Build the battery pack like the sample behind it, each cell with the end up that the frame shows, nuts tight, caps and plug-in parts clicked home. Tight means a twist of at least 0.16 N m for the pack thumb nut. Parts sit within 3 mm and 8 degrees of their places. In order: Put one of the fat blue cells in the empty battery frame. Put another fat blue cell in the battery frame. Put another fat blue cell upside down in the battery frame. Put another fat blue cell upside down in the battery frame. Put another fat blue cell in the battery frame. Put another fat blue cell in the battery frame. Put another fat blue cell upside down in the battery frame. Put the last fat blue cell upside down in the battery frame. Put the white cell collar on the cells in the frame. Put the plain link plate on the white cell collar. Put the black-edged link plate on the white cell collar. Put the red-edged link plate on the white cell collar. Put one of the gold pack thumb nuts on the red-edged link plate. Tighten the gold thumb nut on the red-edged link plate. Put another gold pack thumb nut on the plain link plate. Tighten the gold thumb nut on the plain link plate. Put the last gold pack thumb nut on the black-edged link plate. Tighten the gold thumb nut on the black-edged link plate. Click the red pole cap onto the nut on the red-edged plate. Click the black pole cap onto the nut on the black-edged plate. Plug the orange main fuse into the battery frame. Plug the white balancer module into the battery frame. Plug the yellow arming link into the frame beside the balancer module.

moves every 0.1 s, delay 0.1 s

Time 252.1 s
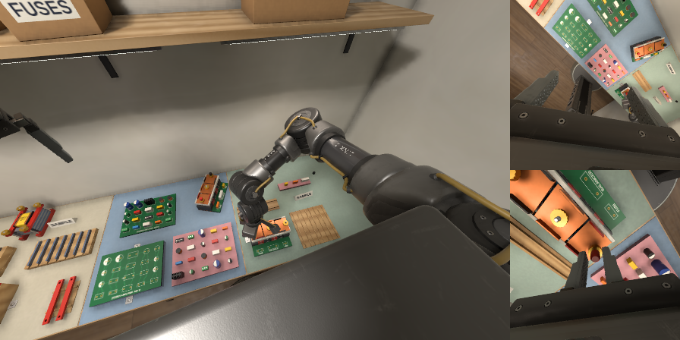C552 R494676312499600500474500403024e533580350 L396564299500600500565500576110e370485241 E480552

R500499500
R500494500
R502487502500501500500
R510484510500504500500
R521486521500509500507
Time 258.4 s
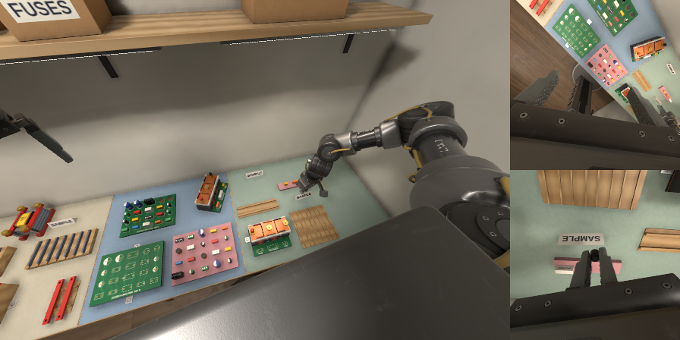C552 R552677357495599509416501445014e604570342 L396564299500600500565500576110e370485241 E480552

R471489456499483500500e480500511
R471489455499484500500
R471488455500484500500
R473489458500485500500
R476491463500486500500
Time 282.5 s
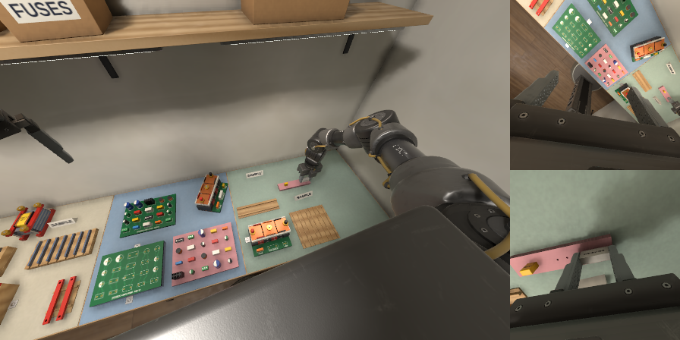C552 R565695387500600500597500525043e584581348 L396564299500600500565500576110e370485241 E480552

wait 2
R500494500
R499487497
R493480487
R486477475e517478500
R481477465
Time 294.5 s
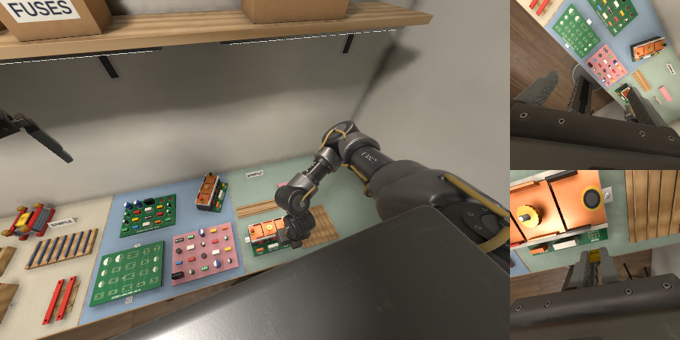C552 R529682302500600500597500525017e563590349 L396564299500600500565500576110e370485241 E480552

R500505503
R499511505
R499517507
R499519507
R500517506
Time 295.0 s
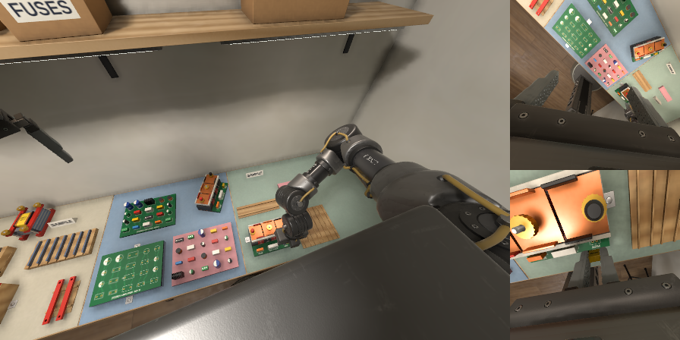C552 R529688305501600500597499525017e566592348 L396564299500600500565500576110e370485241 E480552

R500514502
R500510501
R500507500
R500507500
R500509500
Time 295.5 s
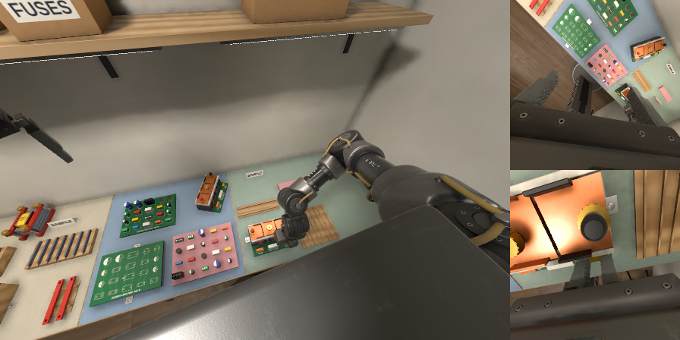C552 R529694306500600500597500525017e569596346 L396564299500600500565500576110e370485241 E480552

R500508500
R500510500
hold
hold
R500504500500500500500
R500499501
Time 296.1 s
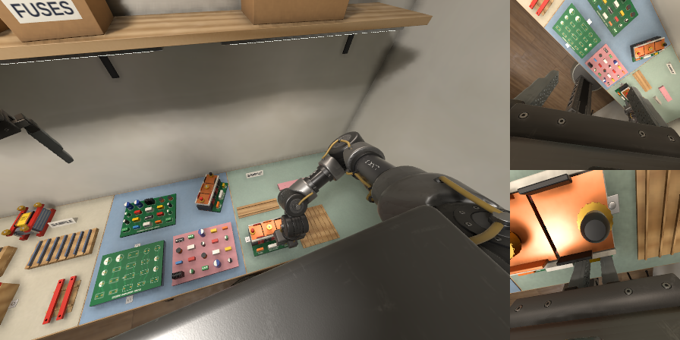C552 R529695306500600500597500525017e569597346 L396564299500600500565500576110e370485241 E480552

R500498501
hold
hold
hold
R500498501500500500510
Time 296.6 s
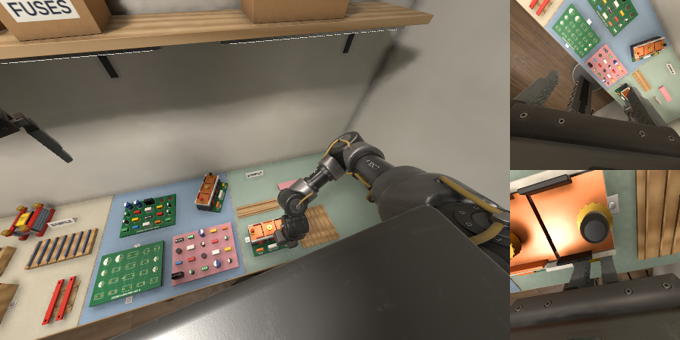C552 R529695306500600500597500525017e569597345 L396564299500600500565500576110e370484241 E480552

hold
hold
hold
R501499499
R500493499
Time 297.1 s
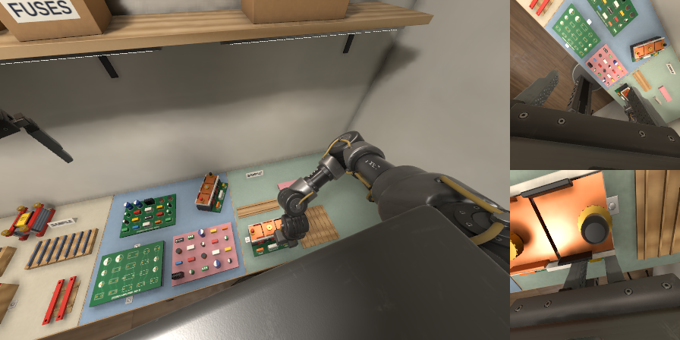C552 R529694306500600500597500525027e569596345 L396564299500600500565500576110e370485241 E480552

R500485500
R501472500
R505462501e494473513
R517458505e509466513
R531463508e531466507
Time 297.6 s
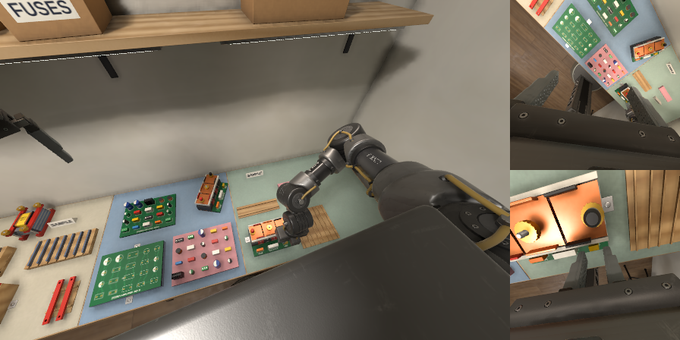C552 R529683306500600500597500525027e567589349 L396564298500600500565500576110e370485241 E480552

R543471510
R549477512
R551480513
R551481513
R547482511
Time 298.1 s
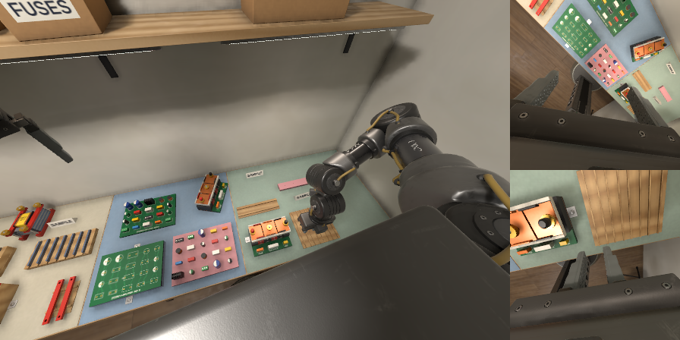C552 R551668311500600500597500525027e596573345 L396564298500600500565500576110e370485241 E480552

R541484510
R529488508
R519493506
R509497503
hold
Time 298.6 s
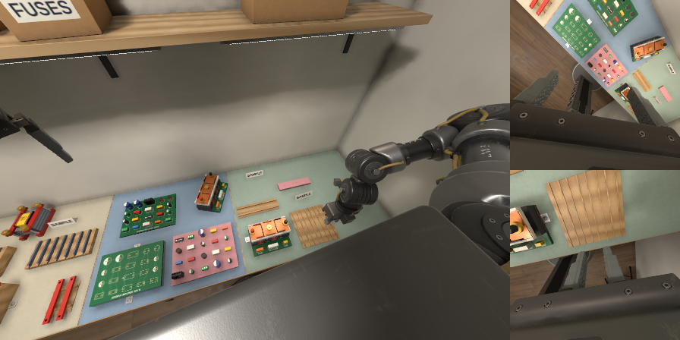C552 R569660316500600500597500525027e623563328 L396564299500600500565500576110e370485241 E480552

hold
hold
hold
hold
hold
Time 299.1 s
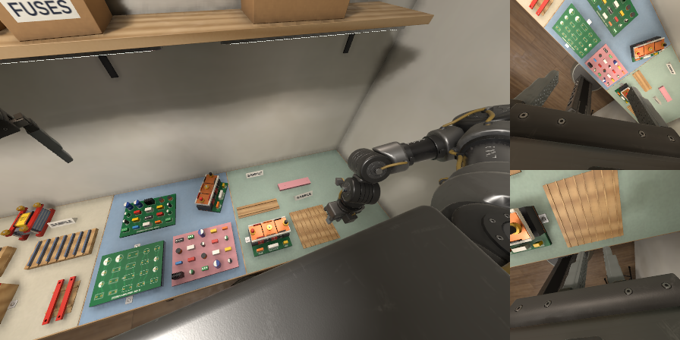C552 R570660316500600500597500525027e624563327 L396564299500600500565500576110e370485241 E480552

hold
hold
hold
R500499500
hold
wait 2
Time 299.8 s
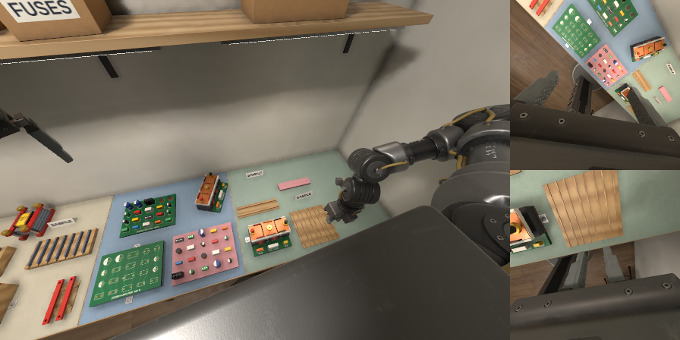C552 R570660316500600500597500525027e624563327 L396564299500600500565500576110e370485241 E480552

hold
hold
hold
hold
hold
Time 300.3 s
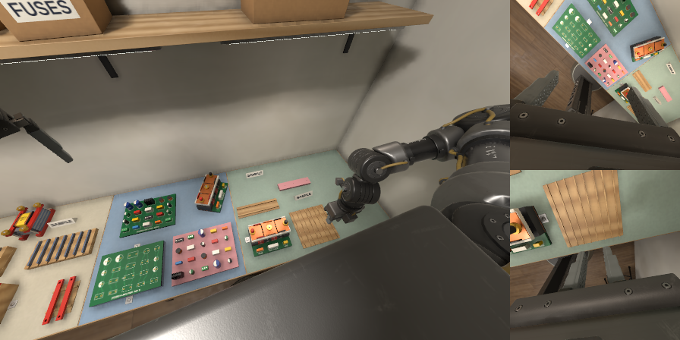C552 R570660316500600500597500525027e624563327 L396564299500600500565500576110e370485241 E480552

done
